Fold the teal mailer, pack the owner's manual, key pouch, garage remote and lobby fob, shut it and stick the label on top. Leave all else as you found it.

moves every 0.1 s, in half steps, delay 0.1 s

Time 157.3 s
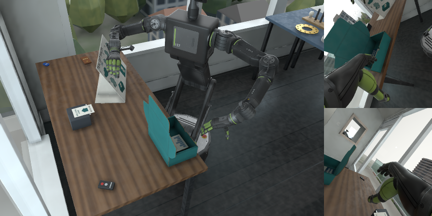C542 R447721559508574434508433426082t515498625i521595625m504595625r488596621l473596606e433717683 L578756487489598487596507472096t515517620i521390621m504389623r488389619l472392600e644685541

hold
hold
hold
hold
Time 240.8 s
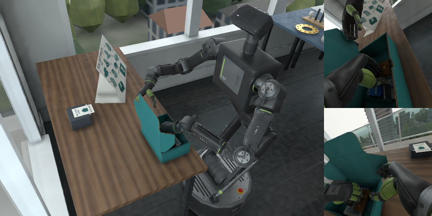C542 R493750528535558426409500458060t515510625i521584625m504584625r488585621l472587609e548745626 L517776499488599502573510432014t515469625i521441623m504438625r488437621l473435609e601741440

R550490493 Li501492503
R545486484 Li501491503m500501500
R545486477 Li501490503
R540488471 Li501490503
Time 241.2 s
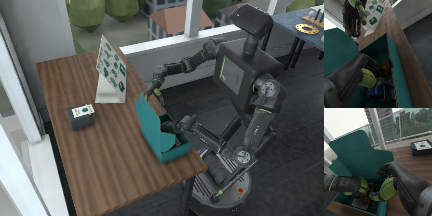C542 R504748527535558426409500458060t515510625i521584625m504584625r488585621l472587609e553745629 L517776499488599502573511432014t515469625i521441624m504437626r488437621l473435609e601741440

R532490462 Li501489503
R521492455500498500500
R511496450 Li501489504
R501498467 Li501488504
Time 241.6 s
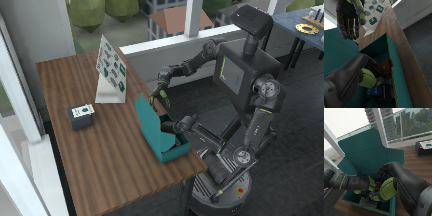C542 R510746521535558426409500458060t515510625i521584625m504584625r488585621l472587609e553749624 L517776499488599502573511432014t515469625i521440625m504438626r488437621l473435609e601741440

R492498516 Li501488503
R484500556 Li501487503
R475498570 Li501487502
R471496568e514470549 Li501487502
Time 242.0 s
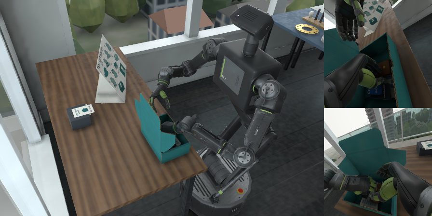C542 R510746521535558426410500457060t515510625i521584625m504584625r488585621l472587609e553748626 L517776499488599502573511432015t515469625i521440626m504438626r488437621l473435609e601741439

R478492568e519470550 Li501486502
R491490559e520470547
R496492532 Li501486503
Li501485503
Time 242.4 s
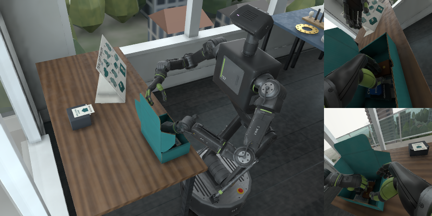C542 R506744536535558426410500457060t515510625i521584625m504584625r488585621l472587609e556741637 L517776499488599502573511432015t515469625i521439625m504438626r488437621l473435609e602741439

hold
hold
Li501485503
hold
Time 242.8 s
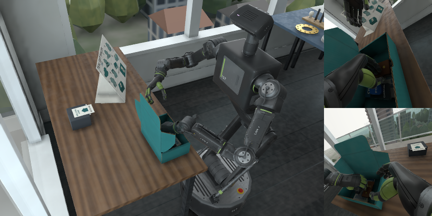C542 R506744537535558426410500457060t515510625i521584625m504584625r488585621l472587609e556740638 L517776499488599502573510432015t515469625i521439625m504438626r488437621l473435609e602741439

R496502498
R494504499 Li501484504
hold
R497500500500502500500
Li502483503
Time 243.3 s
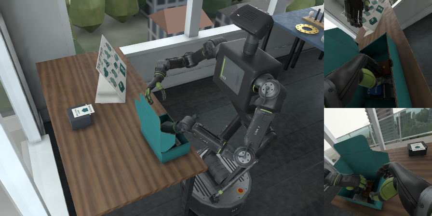C542 R505744537535558426410500457060t515510625i521584625m504584625r488585621l472587609e556740638 L517776499488599502573511432015t515469625i521439626m504438626r488437621l473435609e602741439

hold
R474504509
R436508524500498500500
R408512533500496500500
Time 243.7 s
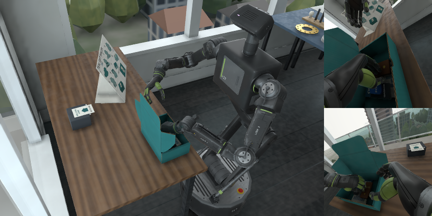C542 R502745538535558426410500457060t515510625i521584625m504584625r488585621l472587609e556740638 L517776499488599502573511432016t515469625i521438626m504438626r488437621l473435609e602741439

R398514527 Li501483502
R399516504500498500500
R404516476
R432514458
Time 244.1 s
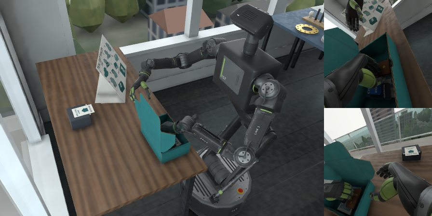C542 R481748541537557427411500455060t515510625i521584625m504584625r488585621l472587609e546739632 L517776499488599502573510432015t515469625i521438625m504438626r488437621l473435609e602741439

R481508454
R515506457 Li501482503
R527504458
R530504473
